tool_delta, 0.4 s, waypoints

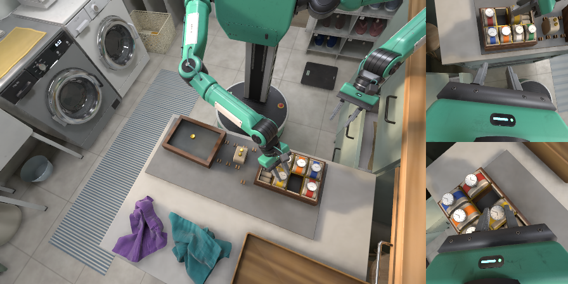R 177 788 231, 37 79 -49, -80 -1 -60, 34. L 385 687 400, -36 82 -45, -78 0 63, 43. Camera 884, -10 89 44, 99 12 0

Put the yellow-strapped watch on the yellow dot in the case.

R494500508500500500494 L500500500
